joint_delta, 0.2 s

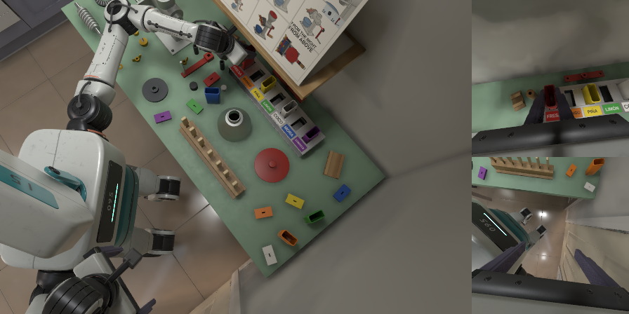R joints -10 142 64 107 154 -102 21, 250 -170 328, 0 0 -100, 64 -77 0, 128. L joints 95 84 -80 109 63 -88 63, 484 541 126, 44 38 -82, 66 -75 0, 25. Torso joints 291. Camera 474 -51 1063, -1 23 -97, 100 6 0

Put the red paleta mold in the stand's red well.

L488504494505494515508496
